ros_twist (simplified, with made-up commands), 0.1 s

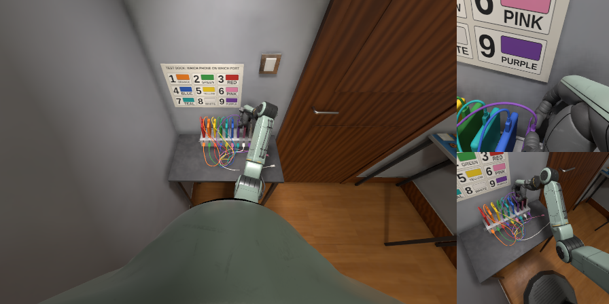R 763 -49 939, 4 44 -90, 100 -8 1, 0, tips 24 43 128, 25 69 130, 8 54 76, -13 52 68. Base. Camera 101 1 1573, 58 1 -82, 2 -100 0

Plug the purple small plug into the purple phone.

twist: {linear: {x: 0.002, y: -0.001, z: 0.027}, angular: {x: 0.00, y: 0.00, z: 0.00}}
gripper: {position: 0.001}
thumb: {thumb_x: 0.000, thumb_y: 0.000, thumb_z: 0.000}
index: {index_x: 0.010, index_y: 0.009, index_z: 0.000}
middle: {middle_x: 0.000, middle_y: 0.000, middle_z: 0.000}
ring: {ring_x: 0.000, ring_y: 0.000, ring_z: 0.000}
cmd_vel: {linear: {x: 0.000, y: 0.000}, angular: {z: 0.00}}
